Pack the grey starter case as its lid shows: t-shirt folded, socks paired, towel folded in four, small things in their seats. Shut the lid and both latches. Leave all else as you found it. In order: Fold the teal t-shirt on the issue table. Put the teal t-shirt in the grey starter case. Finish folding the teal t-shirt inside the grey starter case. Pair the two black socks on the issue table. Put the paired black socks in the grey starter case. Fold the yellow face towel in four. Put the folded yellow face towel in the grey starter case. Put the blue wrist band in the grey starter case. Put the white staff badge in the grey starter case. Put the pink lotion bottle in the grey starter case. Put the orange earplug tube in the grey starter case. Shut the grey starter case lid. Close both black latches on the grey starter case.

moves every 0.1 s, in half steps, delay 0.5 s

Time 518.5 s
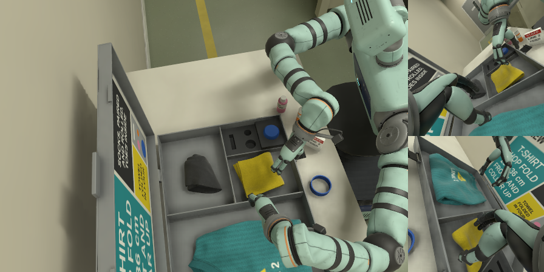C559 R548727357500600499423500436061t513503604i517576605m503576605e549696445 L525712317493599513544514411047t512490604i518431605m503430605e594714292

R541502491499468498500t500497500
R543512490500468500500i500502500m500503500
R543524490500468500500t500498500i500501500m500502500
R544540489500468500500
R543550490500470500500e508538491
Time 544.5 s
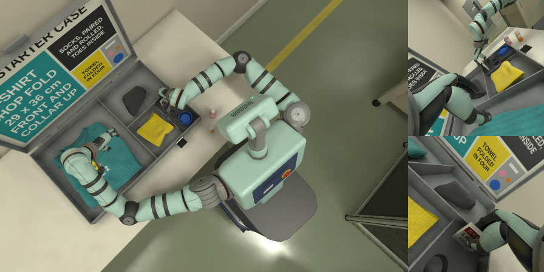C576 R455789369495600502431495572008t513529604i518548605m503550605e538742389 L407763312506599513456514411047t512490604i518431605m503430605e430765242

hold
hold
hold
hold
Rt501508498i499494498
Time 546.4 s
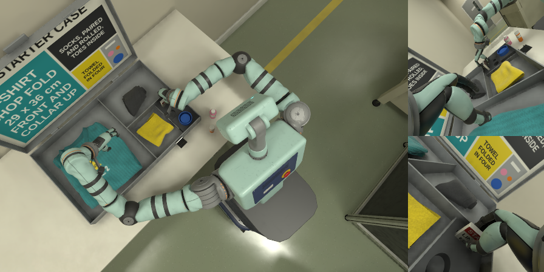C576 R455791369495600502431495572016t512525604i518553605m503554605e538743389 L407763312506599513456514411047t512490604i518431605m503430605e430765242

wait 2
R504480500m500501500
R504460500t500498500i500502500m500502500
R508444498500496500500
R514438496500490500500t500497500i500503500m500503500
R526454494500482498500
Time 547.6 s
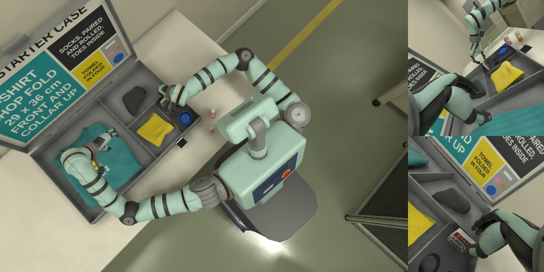C576 R457779368495600502427495568031t512518604i518561605m503561605e540737390 L407763312506599513456514411047t512490604i518431605m503430605e430765242

R544494492498468496500
R544494492498468498500t500498500i500502500m501502500
R546496490498468498500
R546496488500468498500t500498500i500502500m500502500
R546498488500468498500
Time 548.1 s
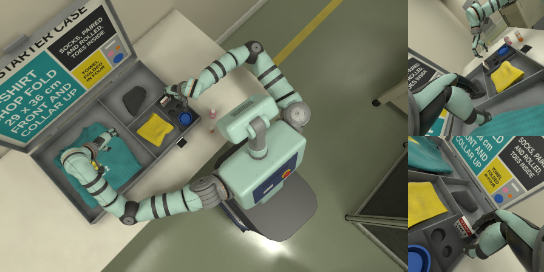C576 R467776366498600501410498544035t512516604i518564605m503564605e549738398 L407763312506599513456514411047t512490604i518431605m503430605e430765242

R548500488500466498500t500497500i500502500m500502500
R550500486498466498500
R552500486498468498500t500498500i500502500m500502500
R552502486500468498500
R554504484500468498500t500498500i500502500m500502500
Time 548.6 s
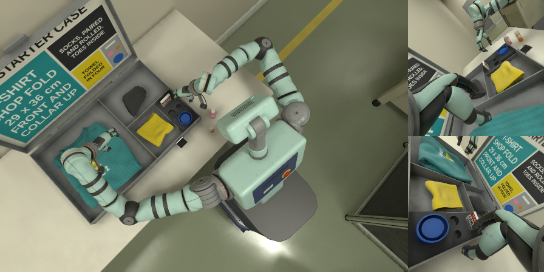C576 R479775363499600500401499514040t513513604i518566605m504566605e560742405 L407763312506599513456514411047t512490604i518431605m503430605e430765242

R554504484498468498500
R554504484498466498500t500498500i500502500m500502500
R556508484500466500500
R556508484500468500500t500498500
R546506486498476498500i500501500
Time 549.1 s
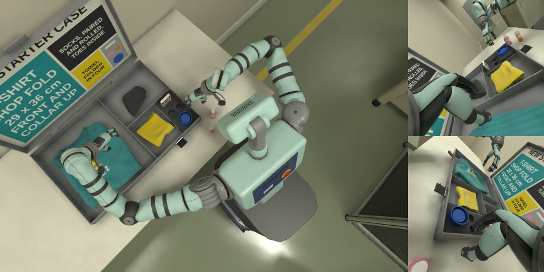C576 R493776359500600501402500482045t513511604i518568605m503568605e570746410 L407763312506599513456514411047t512490604i518431605m503430605e430765242

R530504490498484498500
R516502494500490498500
hold
hold
hold
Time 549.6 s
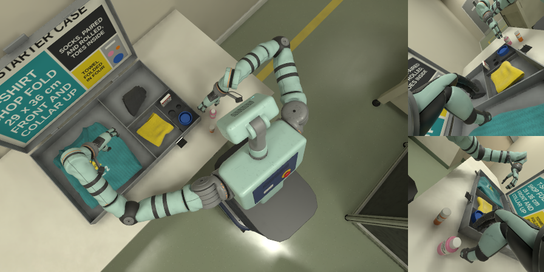C576 R507779355500600501411500454050t512508604i518570605m503570605e581751413 L407763312506599513456514411047t512490604i518431605m503430605e430765242

R504504500t500501500
R506512498i500499500m500499500
R506518498498502502500
R504522498t500502500m500500501
R504524500i500499500m500499500e502530500
R504526500m500500501
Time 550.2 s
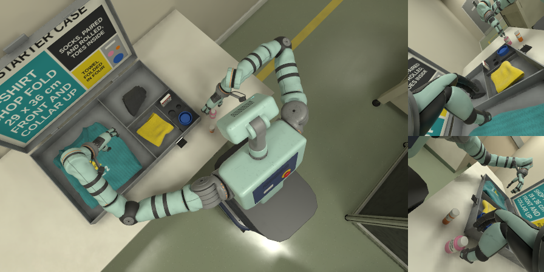C576 R510779354501600500414501449051t512507604i518571605m503571605e583752413 L407763312506599513456514411047t512490604i518431605m503430605e430765242

R504526500i500499500m500499500
R504524498m500499500
R502518498
R502510500
R502504500
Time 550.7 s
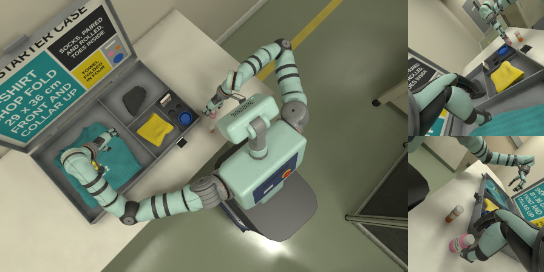C576 R510785353500600499414500449048t513509604i518570605m503570605e584757413 L407763312506599513456514411047t512490604i518431605m503430605e430765242

hold
hold
hold
Rt500505500i500497500m500498499
Rt500502501m500498500
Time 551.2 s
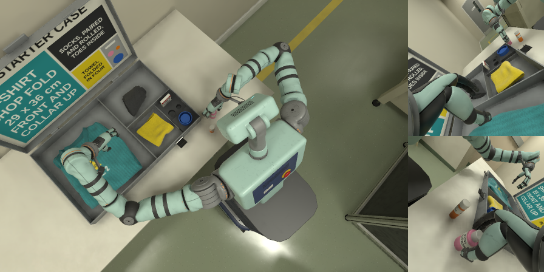C576 R510791353500600499414500449047t513510604i518569605m503569605e585762413 L407763312506599513456514411047t512490604i518431605m503430605e430765242

Rt500502500i500498500m500499500
Rt500506500i500496500m500497500
Rt500501500i500499500m500499500
Rt500506500i500496500m500497500
Rt500499500i500500501m500499500
Rt500501500i500498500m500498500
Rt500503500i500498500
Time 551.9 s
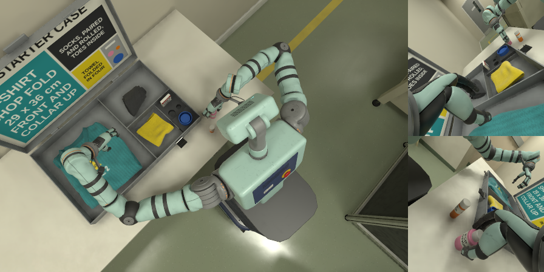C576 R510792353500600499414500449042t513512605i518567605m504567605e585762413 L407763312506599513456514411047t512490604i518431605m503430605e430765242

Rt501508499i500495499m500498500
Rt500502500i500497500m500496500
Rt500503500i500497500m500498500
Rt500507498i500495499m500498499
Rt500506498i500496499
Rt500505499m500498500
Rt501506499i499495499
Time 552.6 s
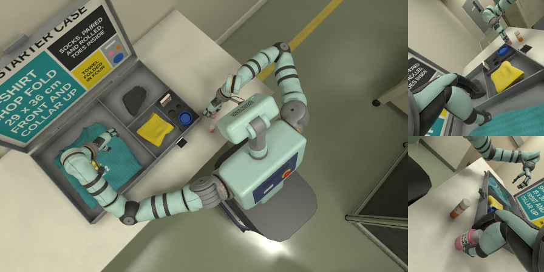C576 R510792353500600499414500449031t513519604i518562605m504563605e585762413 L407763312506599513456514411047t512490604i518431605m503430605e430765242

Rt501507499i499494499m500497500
Rt501508498
Rt501509498i500494499
hold
Ri500493499m500497499
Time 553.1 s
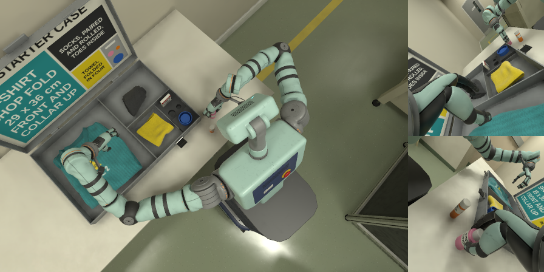C576 R510792354500600499414500449027t513521604i518560605m504561605e585762413 L407763312506599513456514411047t512490604i518431605m503430605e430765242

Rt501509498
Rt501510498
hold
R504494498i500493498m500497499
R504480498t501511498i499492498
R502462500
R500444500
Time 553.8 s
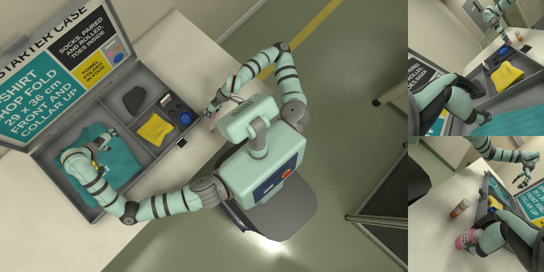C576 R510792353500600499414500449026t513521604i518559605m503560605e585762413 L407763312506599513456514411047t512490604i518431605m503430605e430765242

R496432502500504500500t501512497m500496499
R482432504500510500500
R468442506500514500500i500492498
R450464508500520500500
R438484506500524500500
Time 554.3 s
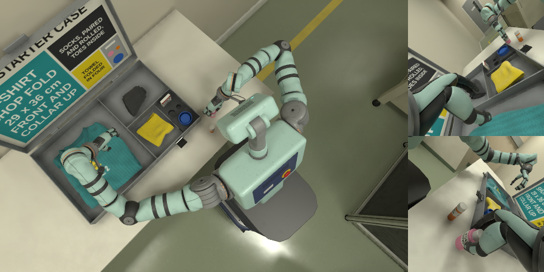C576 R510786353500600499414500449026t513521604i517559605m503560605e584759413 L407763312506599513456514411047t512490604i518431605m503430605e430765242

R432492504500524502500
R430494502502522502500
R432496500502520502500
R432498498500520502500
R430498498500520502500e442506474
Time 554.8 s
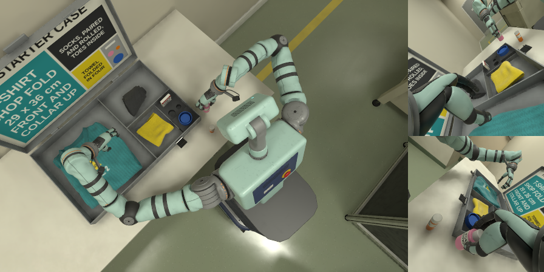C576 R501773355501600499408500461025t513521604i518559605m503560605e577747412 L407763312506599513456514411047t512490604i518431605m503430605e430765242

R430498496500520502500
R432504496502520502500
R436510496502520504500
R448528496500516504500
R462542496500512502500
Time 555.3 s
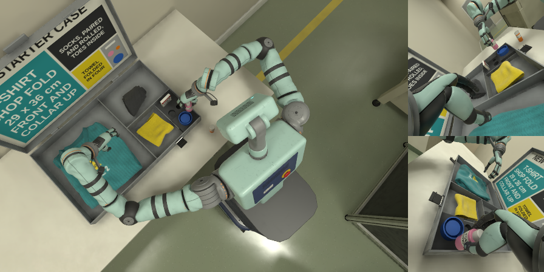C576 R481772356501600499402501480025t513521604i518559605m503560605e562744406 L407763312506599513456514411047t512490604i518431605m503430605e430765242

R482542498
R496532500
R502518500
hold
R504498498500500502500
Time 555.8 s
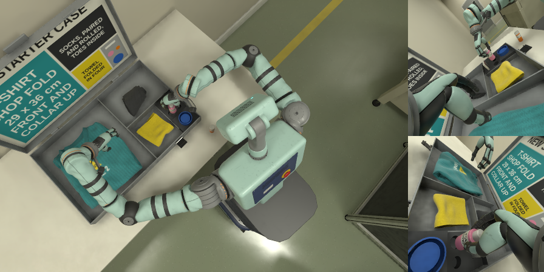C576 R463777355501600499400501497025t513521604i518559605m503560605e548744398 L407763312506599513456514411047t512490604i518431605m503430605e430765242

hold
hold
R504498500
R506498498
R506500498
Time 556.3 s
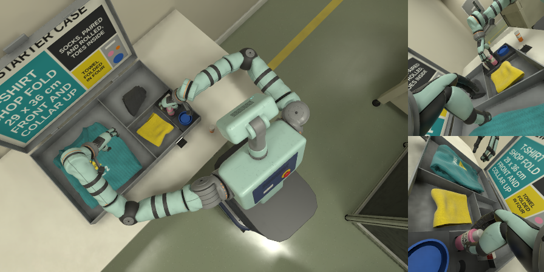C576 R462783355500600500400500499025t513521604i518559605m503560605e546749397 L407763312506599513456514411047t512490604i518431605m503430605e430765242

R504502498
R504502498
R504502500
R504504500
R502504500
hold
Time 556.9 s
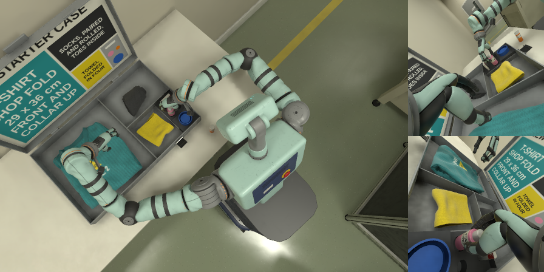C576 R462784354500600499400500499025t513521604i518559605m503560605e546749398 L407763312506599513456514411047t512490604i518431605m503430605e430765242

R504500498
R504498498
hold
Rt500513496m501497499
hold
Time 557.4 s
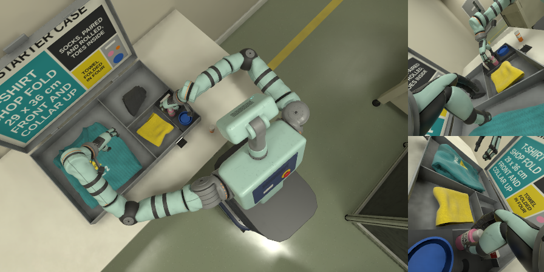C576 R462786354500600499400500499025t513521604i518559605m503560605e546751398 L407763312506599513456514411047t512490604i518431605m503430605e430765242

hold
R502500500
R502504500
R504506500
R504508500
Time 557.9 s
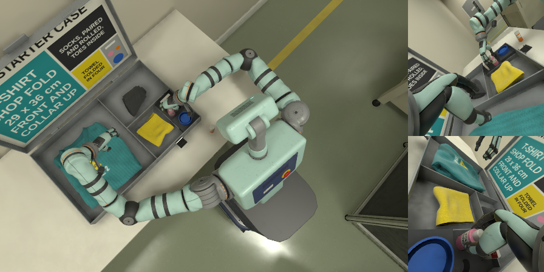C576 R462786354500600499400500499025t513521604i518559605m503560605e546751398 L407763312506599513456514411047t512490604i518431605m503430605e430765242

R502508500
R502508500
R504506500t502512497i499491498m500496499
R504504500
hold
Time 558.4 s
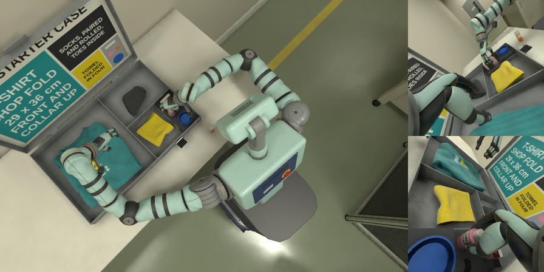C576 R462788354500600499400500499025t512522604i518559605m504560605e546752398 L407763312506599513456514411047t512490604i518431605m503430605e430765242

hold
hold
hold
hold
hold
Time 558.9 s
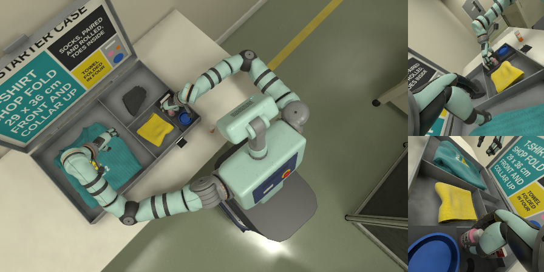C576 R462790354500600499400500499025t513522604i517559605m503560605e546754398 L407763312506599513456514411047t512490604i518431605m503430605e430765242

hold
Rt500506499i500495499m500498500
Rt499500500i500499500m500499500
Rt500499500i500501500m500501500
Rt500499500i500502500m500502500
Rt500499500i500503500m500503500
hold
Ri500501500m500501500
Rt500498500m500499500
Rt500495500i500502500m500502500
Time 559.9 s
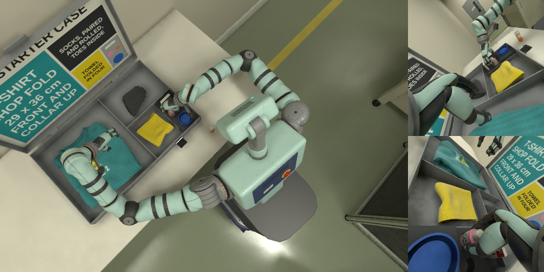C576 R462790355500600499400500499029t512519604i518561605m503561605e546754398 L407763312506599513456514411047t512490604i518431605m503430605e430765242

hold
Ri500502500
hold
Rt500498500i500502500m500501500
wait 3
R502480500
R504462498
R508448496
R516444496500496500500
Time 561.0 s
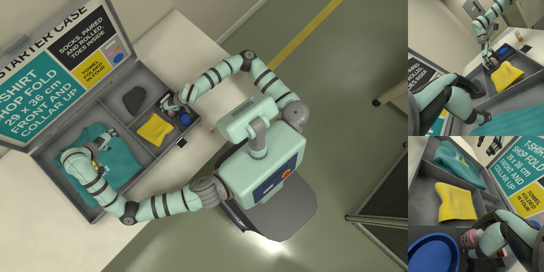C576 R462790355500600499400500499040t512513604i518566605m503566605e546754398 L407763312506599513456514411047t512490604i518431605m503430605e430765242

R538460490500486500500
R560480484500478500500
R568490482500474500500
R568494480500472500500
R568496476500474498500
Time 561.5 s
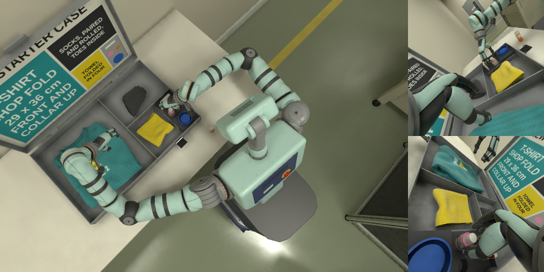C576 R463782354500600499400500499041t512513604i518566605m503566605e546749398 L407763312506599513456514411047t512490604i518431605m503430605e430765242

R568498474500474498500
R568498472500474498500
R568500472498476498500
R568504472498476498500
R566504470500476498500i500499500
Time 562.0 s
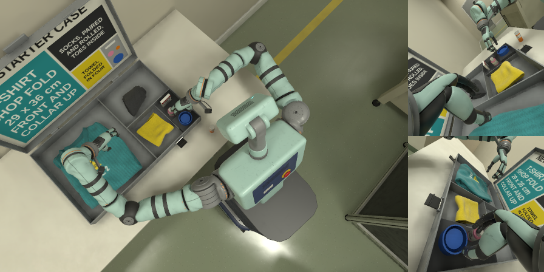C576 R479778349499600500403499477041t512513604i518566605m503566605e555747403 L407763312506599513456514411047t512490604i518431605m503430605e430765242

R564506468500478498500e518518508
R562508470500480500500
R550508474500484500500
R534506482498488498500
R518500490
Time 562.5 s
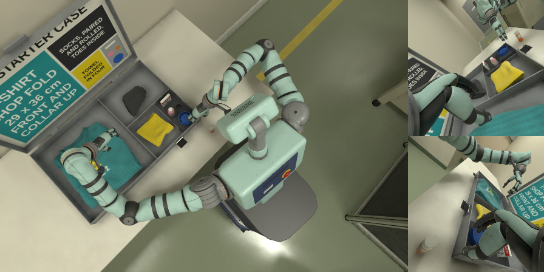C576 R495779343499600500410499457041t512513604i518566605m503566605e564749408 L407763312506599513456514411047t512490604i518431605m503430605e430765242

hold
hold
hold
R504504500t500501500m500499500
R504510498502498500500m501500500
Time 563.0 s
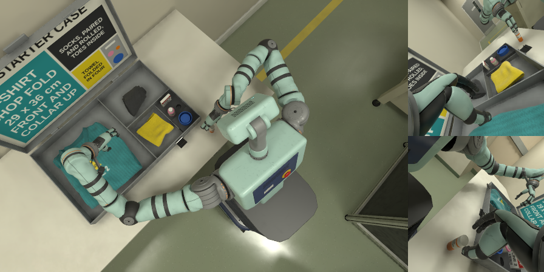C576 R509781335500600500418500442040t512513604i518565605m503566605e568751409 L407763312506599513456514411047t512490604i518431605m503430605e430765242

R504514498t501505500i500497500m500499500
R504518498t500502500i500498500m500498500
R504522498t501504500i500497500
R504520498t500499500i500499500m501500500
R502514500t500499500i500501500m500499500
R502510500i500501500
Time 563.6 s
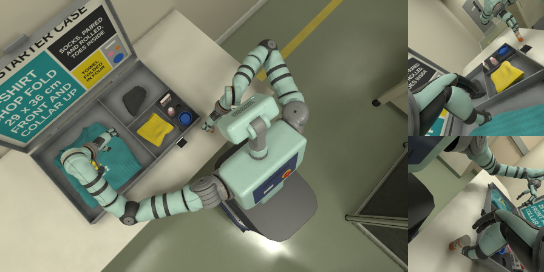C576 R509782335500600500419500442040t512513604i518565605m503566605e567752409 L407763312506599513456514411047t512490604i518431605m503430605e430765242

hold
hold
Rm500501500
hold
Rt500501500m500499500
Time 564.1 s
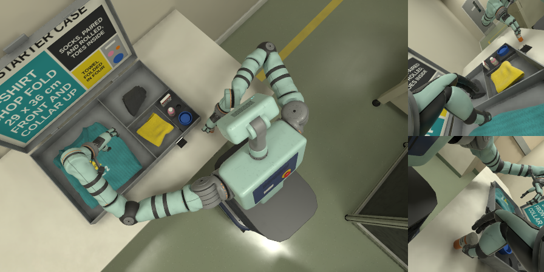C576 R509788335500600500419500442035t513516604i518563605m504564605e568757409 L407763312506599513456514411047t512490604i518431605m503430605e430765242

Rt500505500i500497500m500498500
Rt500502500i500498500
Rt500502500
Rt500506499i500496499m500497499
Rt500503500i500496500m500496500
Rt500503500i500498500m500499500
Rt500500501m500499501
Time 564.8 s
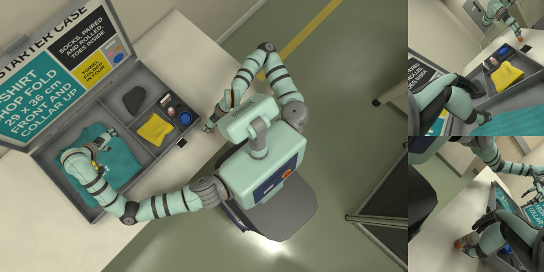C576 R509789335500600500419500442032t513517604i518562605m503562605e568757409 L407763312506599513456514411047t512490604i518431605m503430605e430765242

Rt500502500i500499500
Rt500506498i500495499m500497499
Rt500501500i500499500m500499500
Rt500504500i500499500m500498500
Rt501508498i500496499m500497499
Rt501506498i500497499
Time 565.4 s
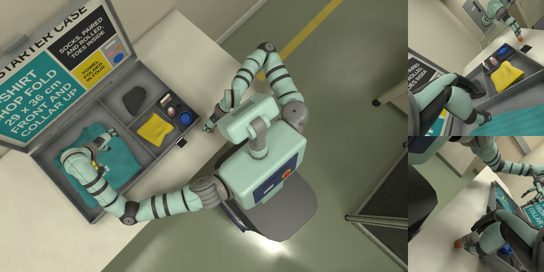C576 R509789335500600500419500442025t513521605i518558605m503559605e568757409 L407763312506599513456514411047t512490604i518431605m503430605e430765242

Rt500504499m500498499
Rt500505499i500497500
Rt500506499i500496500m500498500
Rt500507498i500496499
Rt500508498i500494498m500496499
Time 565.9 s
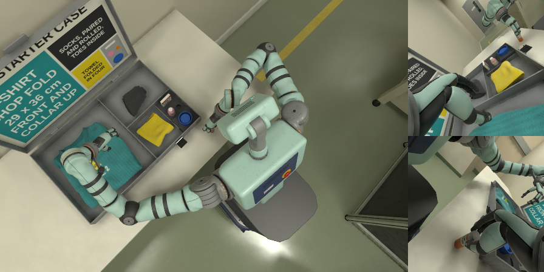C576 R509789335500600500419500442017t513526604i518556605m503557605e568757409 L407763312506599513456514411047t512490604i518431605m503430605e430765242

hold
hold
Rt501509498
hold
Rm500496499
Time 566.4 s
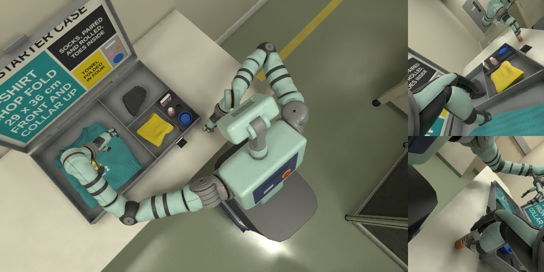C576 R509789335500600500419500442017t513526604i518555605m503557605e568757409 L407763312506599513456514411047t512490604i518431605m503430605e430765242

Rt501510497i499494499
R502494500
R502480502t501511497m501495499
R502462506i500492498
R498446516
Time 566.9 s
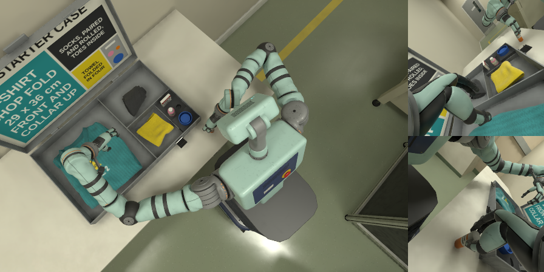C576 R509789335500600500419500442016t513526604i518555605m503556605e568757409 L407763312506599513456514411047t512490604i518431605m503430605e430765242

R494436528500504500500t501512496
R486438538500508500500m500495498
R474448542500512500500t501513496
R460466542500518500500
R450480540500524500500e486498496
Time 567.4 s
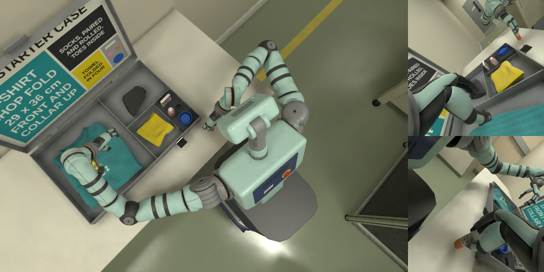C576 R509783336500600500419500442016t513526604i518554605m504556605e568754409 L407763312506599513456514411047t512490604i518431605m503430605e430765242

R446490532500530502500
R448494526500532502500
R452494522502532502500
R454494520502532502500
R454496520500532502500
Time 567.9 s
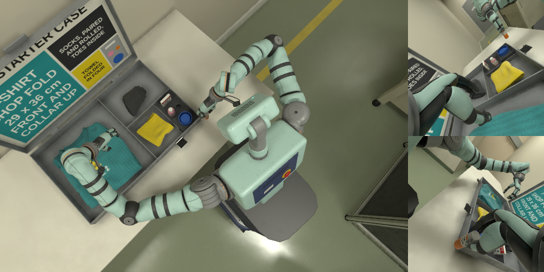C576 R501771347501600500412501452016t513527604i518554605m504556605e571744410 L407763312506599513456514411047t512490604i518431605m503430605e430765242

R454498522500534502500
R452498524502534502500
R452498524502532502500
R450504526500532502500
R454510524500530502500
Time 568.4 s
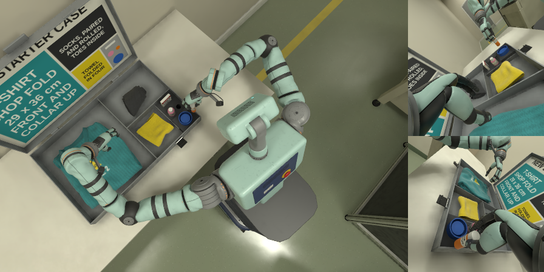C576 R487769354501600500402501479016t513527604i518554605m504556605e565741407 L407763312506599513456514411047t512490604i518431605m503430605e430765242

R472518516502520502500
R492524504
R502516498
R504504498
hold
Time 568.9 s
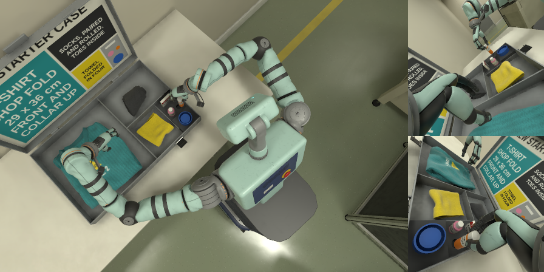C576 R474770361501600499400501508016t513527604i518554605m504556605e557737402 L407763312506599513456514411047t512490604i518431605m503430605e430765242

hold
R504500500
R504504498502500504500
R504506498502500506500
R504508498502500506500
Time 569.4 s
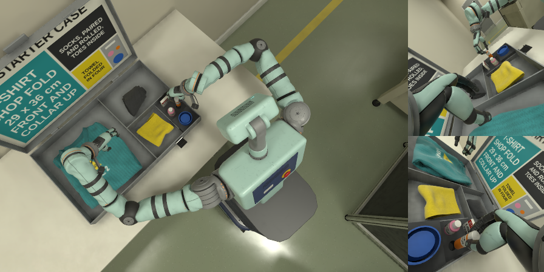C576 R470774363500600500401500516016t513527604i518554605m504556605e554739401 L407763312506599513456514411047t512490604i518431605m503430605e430765242

R504510496502500504500
R504514498
R504514498
R504512500500500502500t502512496
R502510500
R502506500
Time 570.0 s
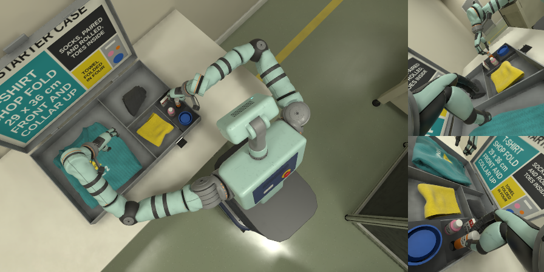C576 R470776362497600502401496516016t513527604i518554605m504556605e555741402 L407763312506599513456514411047t512490604i518431605m503430605e430765242

hold
hold
hold
R504498500
R504500500
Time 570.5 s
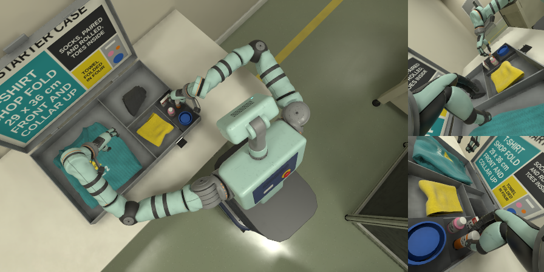C576 R470781362495600502401495516016t513527604i518554605m504556605e555743403 L407763312506599513456514411047t512490604i518431605m503430605e430765242

R502502500
R502502500
R502502498
R504502498
R504502500
hold
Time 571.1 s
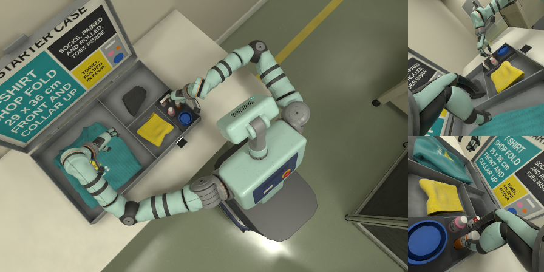C576 R470782362495600502401495516016t513527604i518554605m504556605e555744403 L407763312506599513456514411047t512490604i518431605m503430605e430765242

hold
hold
R502500498
R502504498
R504506500
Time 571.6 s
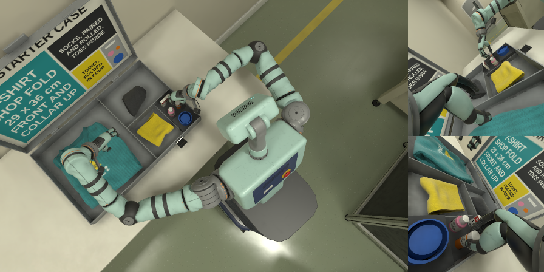C576 R470783362495600502401495516016t513527604i518554605m504556605e555745403 L407763312506599513456514411047t512490604i518431605m503430605e430765242

R504508500
R502510500
R502510500
R504508500
R504504500
hold
